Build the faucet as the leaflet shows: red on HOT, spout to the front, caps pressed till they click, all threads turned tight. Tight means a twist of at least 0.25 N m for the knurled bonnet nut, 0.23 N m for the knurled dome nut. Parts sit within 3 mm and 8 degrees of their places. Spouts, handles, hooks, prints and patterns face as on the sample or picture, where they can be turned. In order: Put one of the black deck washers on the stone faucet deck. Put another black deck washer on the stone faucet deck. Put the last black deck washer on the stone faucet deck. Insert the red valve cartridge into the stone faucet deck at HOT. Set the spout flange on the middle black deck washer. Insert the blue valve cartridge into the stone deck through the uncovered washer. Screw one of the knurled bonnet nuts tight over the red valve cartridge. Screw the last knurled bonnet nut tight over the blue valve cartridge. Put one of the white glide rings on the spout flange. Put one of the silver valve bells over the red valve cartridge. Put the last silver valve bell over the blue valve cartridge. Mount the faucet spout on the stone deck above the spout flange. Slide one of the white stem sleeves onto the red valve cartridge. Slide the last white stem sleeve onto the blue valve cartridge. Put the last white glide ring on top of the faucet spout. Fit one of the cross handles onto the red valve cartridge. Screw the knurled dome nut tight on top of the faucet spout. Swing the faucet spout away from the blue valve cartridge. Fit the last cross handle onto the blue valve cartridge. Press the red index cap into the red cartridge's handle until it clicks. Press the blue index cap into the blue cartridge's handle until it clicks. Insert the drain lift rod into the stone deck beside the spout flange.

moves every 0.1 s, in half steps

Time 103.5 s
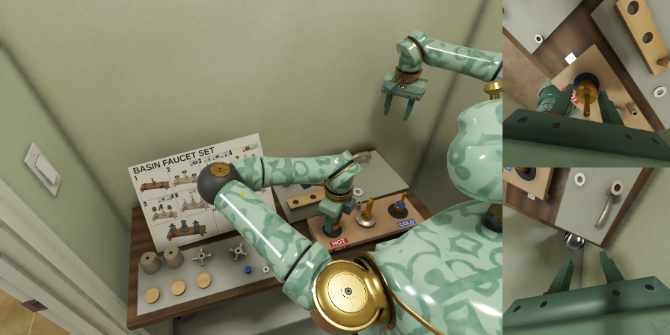C544 R600650448500600500420500561049e652603399 L538684374500600500554500584047e469615356

L501500498500392500500
L500498500500392500500
L498498499500398500500e497516500
L500500497500436500500
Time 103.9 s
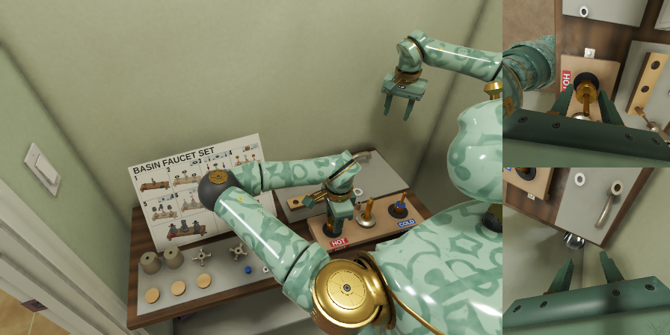C544 R600650448500600500420500561049e652603399 L538684374500600500478500598047e468620356

L501500498500478500500
hold
L500498500500500500476
hold
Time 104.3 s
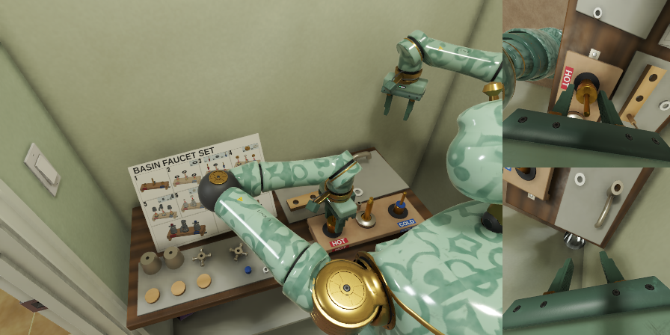C544 R600650448500600500420500561049e652603399 L538684374500600500468500595036e468620357

L500500497
hold
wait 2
L500500497500546500500
L500500497500592500500
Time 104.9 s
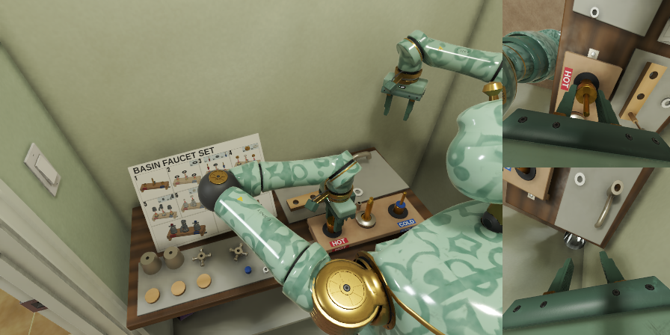C544 R600650448500600500420500561049e652603399 L538684374500600500472500596036e468619356

L500500497500608500500
L500500497500610500500
L500500497500610500500
L500500497500608500500e508470499
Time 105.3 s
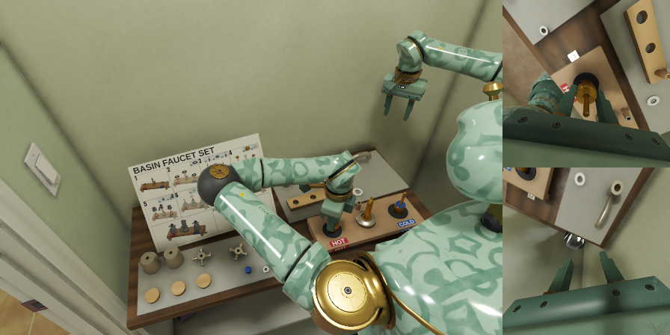C544 R600650448500600500420500561049e652603399 L538684374500600500559500581036e469615356

L500500497500608500500
L501500498500610500500
L501500498502610501500
L501500498502610501500
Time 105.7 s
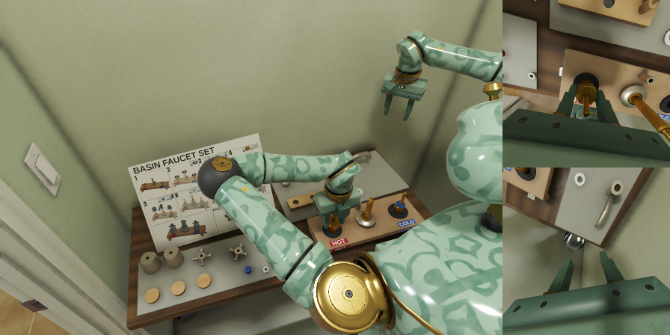C544 R600650448500600500420500561049e652603399 L538684374500600500597500523036e471609356

L501500498500610500500
L501500498500610500500
L501498498500608500500
L501498498500608500500
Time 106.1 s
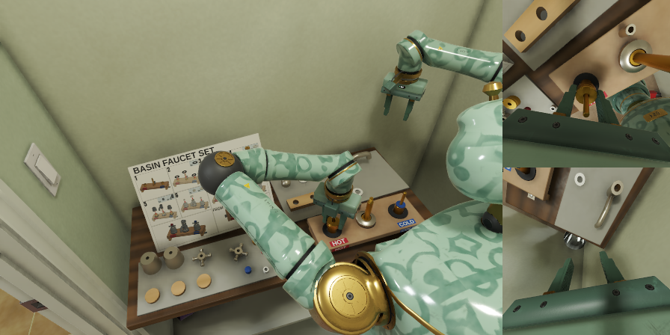C544 R600650448500600500420500561049e652603399 L538684374500600500577500436036e472606356

L501498498502608501500e511476499
L501498498502610501500
L501498498502610501500
L501498498502610501500
